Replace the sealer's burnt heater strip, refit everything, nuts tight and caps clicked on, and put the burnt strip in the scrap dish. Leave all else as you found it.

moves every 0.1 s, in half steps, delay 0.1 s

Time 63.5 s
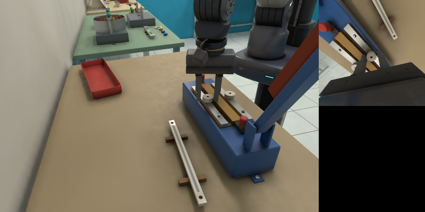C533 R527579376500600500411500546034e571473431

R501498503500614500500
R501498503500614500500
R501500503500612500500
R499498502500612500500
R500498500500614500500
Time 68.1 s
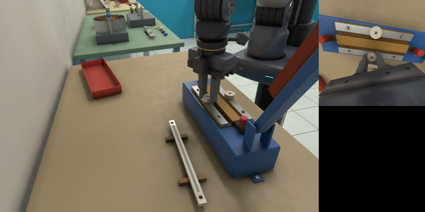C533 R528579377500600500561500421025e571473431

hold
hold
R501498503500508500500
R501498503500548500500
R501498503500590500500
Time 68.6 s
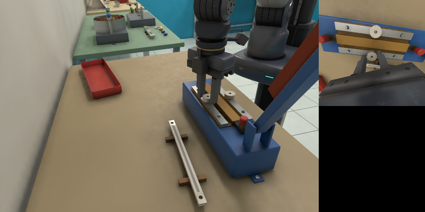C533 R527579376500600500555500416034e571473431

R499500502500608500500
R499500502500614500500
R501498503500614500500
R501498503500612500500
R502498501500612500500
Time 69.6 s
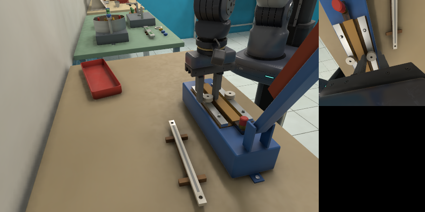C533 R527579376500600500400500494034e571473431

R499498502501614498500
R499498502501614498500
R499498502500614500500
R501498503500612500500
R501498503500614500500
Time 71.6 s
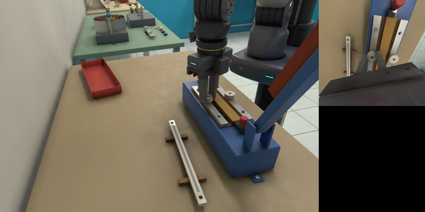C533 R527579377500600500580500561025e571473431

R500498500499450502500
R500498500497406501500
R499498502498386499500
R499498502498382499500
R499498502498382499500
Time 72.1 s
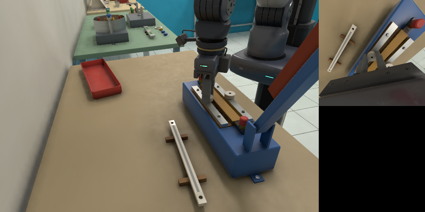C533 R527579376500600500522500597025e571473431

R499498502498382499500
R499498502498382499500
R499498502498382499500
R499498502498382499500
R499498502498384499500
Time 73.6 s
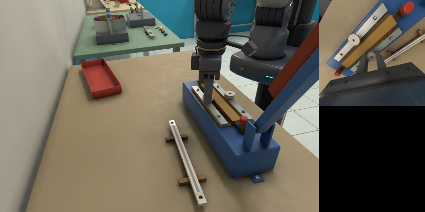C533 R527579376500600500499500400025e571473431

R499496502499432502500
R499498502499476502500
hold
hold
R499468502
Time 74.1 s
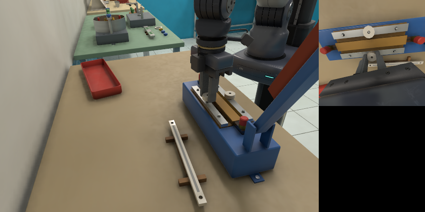C533 R527578376500600500539500408025e572473431

R489444507500508500500
R448456528500548500500
R405484547500592500500
R394496553500612500500
R401498550502616501500
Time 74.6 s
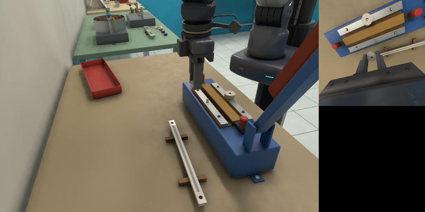C533 R513570383500600500493500400025e565473437

R407500547502616501500
R407500547502614501500
R407500547500616500500
R407500545500616500500
R407502545502616501500
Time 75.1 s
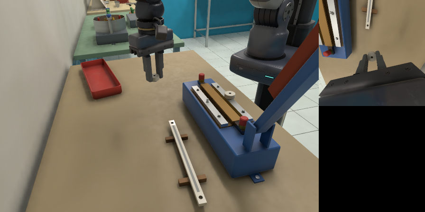C533 R487570396501600500408501461025e551481440

R409508546501616503500
R417530542499616502500
R430554536500616500500
R453578524500614500500
R476592513502612501500
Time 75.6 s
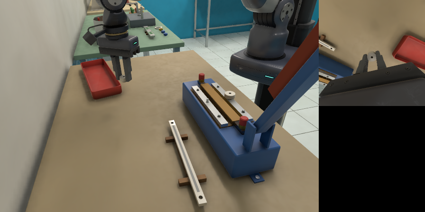C533 R464582408501600500430501572025e537497442

R492590504501594503500
R497576501499572502500
R502552501499540502500
R504532501
R502512501
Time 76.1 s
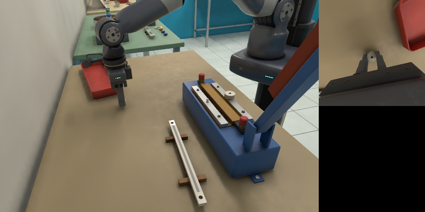C533 R463600408500600500479500598025e533505441

R502502501
hold
hold
R502502501500500500520
hold
hold
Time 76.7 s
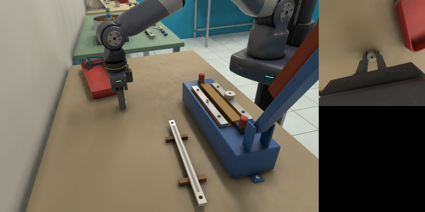C533 R463601408500600500479500598038e533505441

hold
hold
hold
R502478501
R502444501
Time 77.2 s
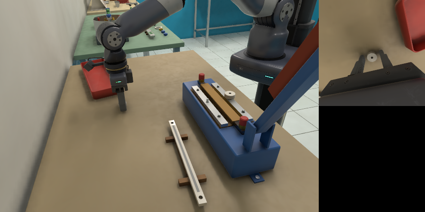C533 R463600408500600500479500598045e533504441

R502416501500518500500
R504400499500550500500
R521404495501566498500
R545414486501564498500
R569434480500558500500
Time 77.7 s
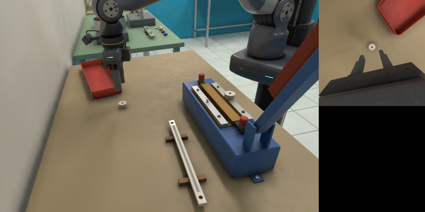C533 R466577407500600500515500599045e540492442

R586458473500556500500
R596482469500556500500
R599494467500556500500
R601498468500556500500
R600498470498556499500
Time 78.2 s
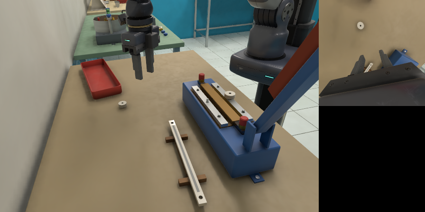C533 R491570398499600500564500577045e557476441

R600498470499556497500
R601498468501558498500
R601498468500558500500
R598498469500556500500
R601498468501556498500
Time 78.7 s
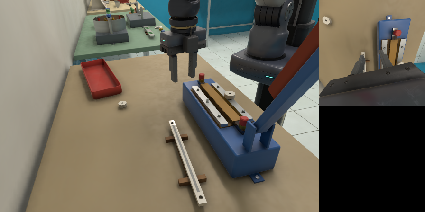C533 R518569389500600500594500533045e572468440

R599500467501556498500
R590502473498554499500
R576510478498548499500
R550510486500534500500
R522506493
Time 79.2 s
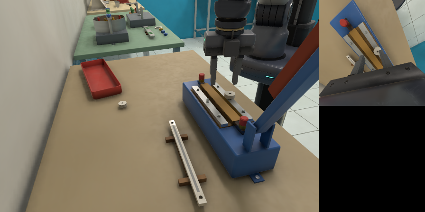C533 R542571380500600500599500484045e582465438

hold
hold
hold
R499516502
R499534502
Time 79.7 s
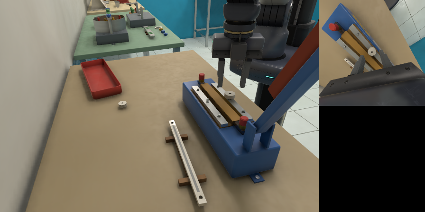C533 R543573380500600500599500483045e582465437

R499538502
R499530502
R501516503
R501504503
hold
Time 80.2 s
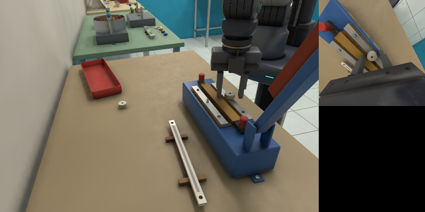C533 R543580380500600500599500483045e580467434

hold
R499498502500500500460
R499498502500500500460
R499498502498500499460
R499498502498500499465
hold
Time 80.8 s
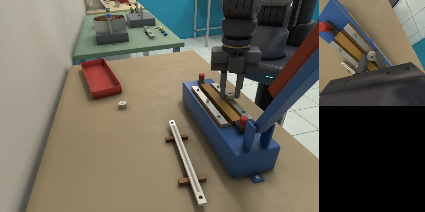C533 R543579380500600500599500483025e580467435

hold
R499498502500474500500
R499498502500428500500
R499498502500398500500
R499498502500386500500
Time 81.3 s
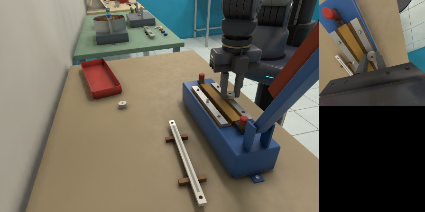C533 R543579380500600500596500529025e580467435

R499498502500386500500
R497498501498388499500
R497498501498386499500
R497498501498386499500
R497498501498386499500
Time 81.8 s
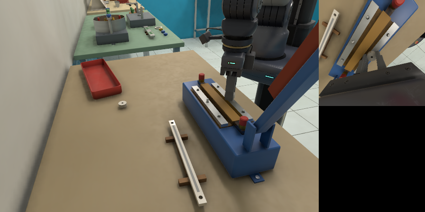C533 R543579380500600500520499598025e580468434

R497498501498386499500
R497498501498386499500
R497498501498386499500
R497498501498386499500
R497498501498388499500
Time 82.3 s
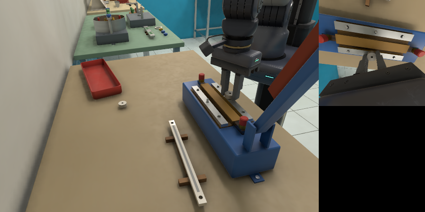C533 R543579380500600501423499563025e580468434

R497498501498386499500
R497498501498386499500
R497498501498386499500
R497498501499386497500
R497498501499384497500
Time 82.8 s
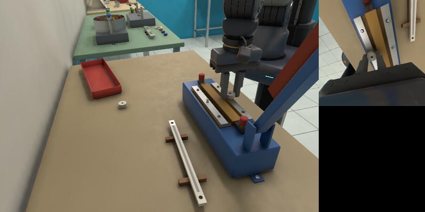C533 R543579380500600500412500453025e580467434

R499498502499384497500
R499498502498386499500
R499498502498388499500
R499498502498386499500
R499498502498384499500
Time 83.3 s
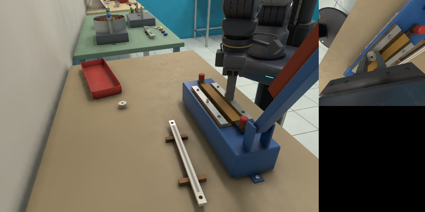C533 R543579380500600500490500400025e580467435

R499498502498386499500
R499498502498386499500
R499498502498412499500
R499498502498456499500
hold
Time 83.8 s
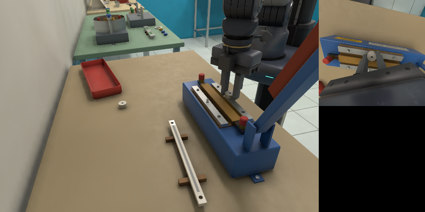C533 R543579380500600500567500426025e580467435

hold
R499498502499500497510
R499498502501500498509
hold
R499498502498502499500
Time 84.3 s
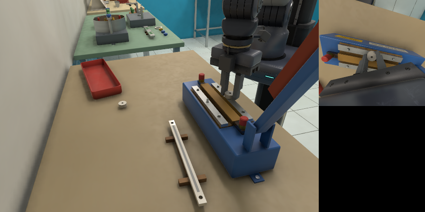C533 R543579380500600501568500426025e580468434

hold
hold
R499500502500508500500
R499500502500546500500
R499498502500590500500
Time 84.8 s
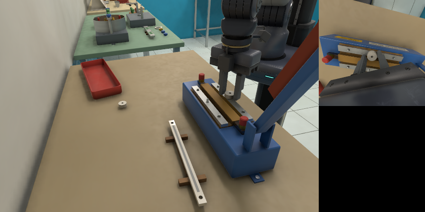C533 R543579380500600500555500417034e579467435

R501498503500608500500
R501500503500612500500
R502500501500614500500
R500498500501612498500
R499498502501614498500
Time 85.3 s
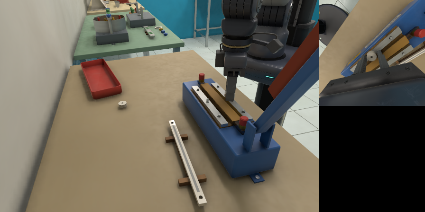C533 R543579380500600500456500410034e580467435

R499498502502614501500
R501498503502612501500
R501500503500614500500
R501500503500614500500
R499498502500614500500
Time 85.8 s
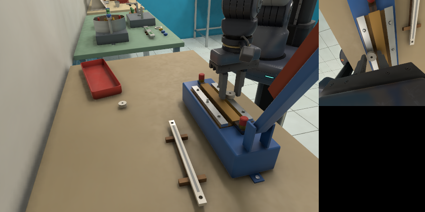C533 R543579380500600500400500497034e580467435

R499498502500612500500
R499498502500612500500
R501498503500612500500
R501498503500614500500
R499500502500612500500
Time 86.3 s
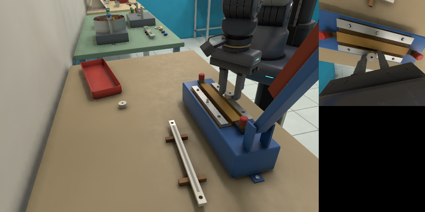C533 R543579380500600500450500586034e580467435

R499500502500612500500
R499498502500612500500
R502498501500612500500
R502498501500612500500
R499500502500604500500
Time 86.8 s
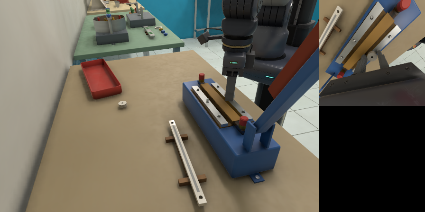C533 R543579380500600500559500581034e580467434

R499498502500566500500
R499498502500524500500
hold
hold
R501500503500500500466
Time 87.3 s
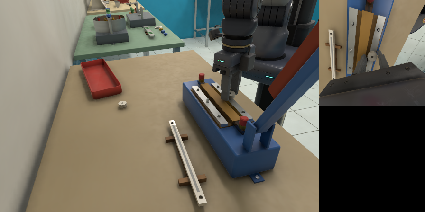C533 R543579380500600500574500567034e580468434

hold
hold
hold
R499498502498492499500
R499498502498452499500
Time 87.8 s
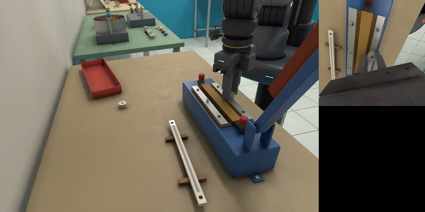C533 R543579380500600500573500569025e580467435

R499498502498410499500
R499498502498390499500
R499498502498388499500
R499498502498386499500
R499498502498388499500
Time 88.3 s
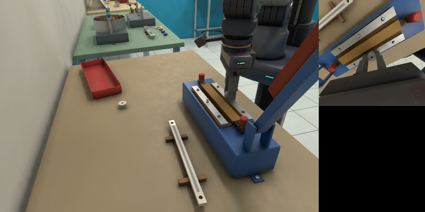C533 R543579380500600501484499599025e580467434

R499498502498388499500
R499498502498386499500
R499498502498386499500
R499498502498386499500
R499498502498388499500
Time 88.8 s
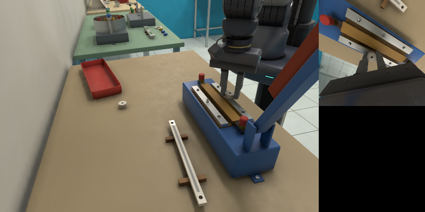C533 R543579380500600501406499533025e580467434

R499498502499386497500
R499498502499388497500
R499498502499388497500
R499498502498388499500
R497498501498386499500
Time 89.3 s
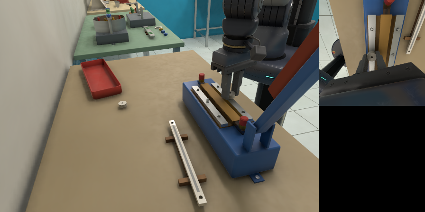C533 R543579380500600500425500434025e580467435

R497498501498386499500
R497498501498386499500
R497498501500386500500
R497498501500388500500
R497498501500388500500
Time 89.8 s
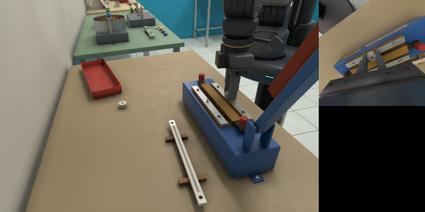C533 R543579380500600500523500403025e580467435

R497498501500394500500
R497498501500434500500
R497498501500478500500
hold
hold
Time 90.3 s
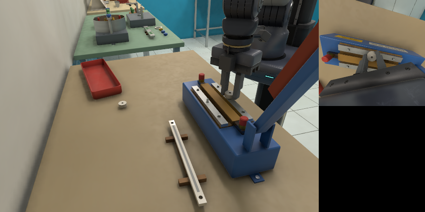C533 R543579380500600500568500426025e580467435

R497498501500502500510
R497498501500502500509
hold
hold
R501500503500508500500
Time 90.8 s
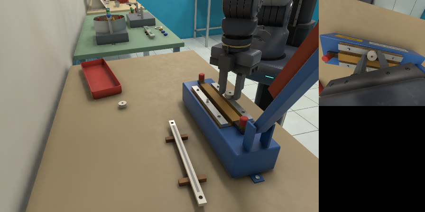C533 R543579380500600500567500425034e580467435

R501500503500548500500
R501498503500590500500
R500498500500608500500
R500498500500610500500
R501500503500612500500
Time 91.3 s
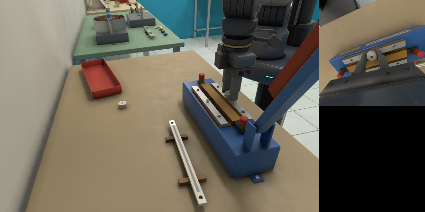C533 R543579380500600500497500400034e580467434

R501498503500614500500
R499498502500614500500
R499498502500612500500
R499500502500612500500
R501500503500614500500
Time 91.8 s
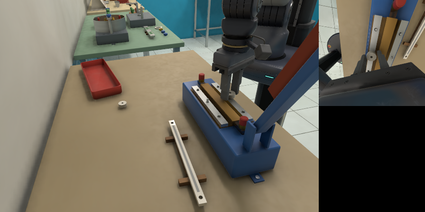C533 R543579380500600500406500465034e580467435

R501498503500614500500
R499498502500614500500
R499498502500610500500
R499500502500612500500
R501498503500614500500
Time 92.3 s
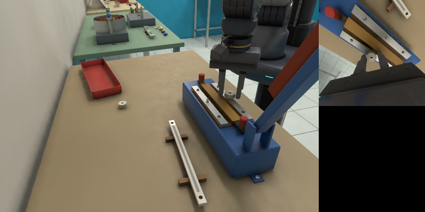C533 R543579380500600500418500557034e580467435

R501498503500614500500
R499498502500612500500
R499500502500612500500
R499500502500614500500
R502498501500614500500
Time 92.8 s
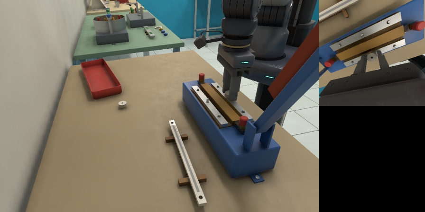C533 R543579380500600500511500599034e580467435

R502498501500614500500
R499498502500606500500
R499500502500566500500
hold
R501498503
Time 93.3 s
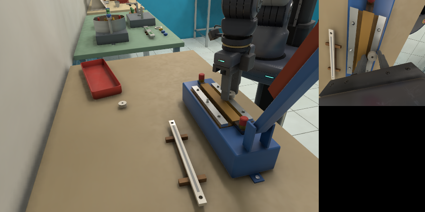C533 R543579380500600500574500567034e580468434

hold
R499498502500500500466
hold
hold
hold
R499500502498492499500
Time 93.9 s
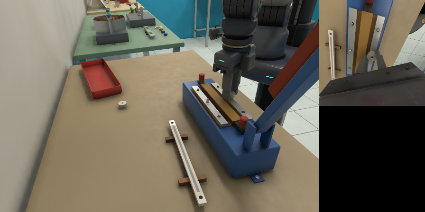C533 R543579380500600501574499567025e580467435

R499500502498452499500
R499498502498410499500
R499498502497392501500
R499498502498386499500
R499498502498386499500
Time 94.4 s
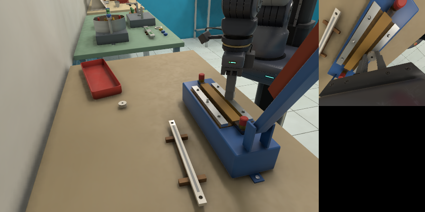C533 R543579380500600500517500599025e580467435

R499498502498386499500
R499498502498386499500
R499498502498386499500
R499498502498386499500
R499498502498386499500
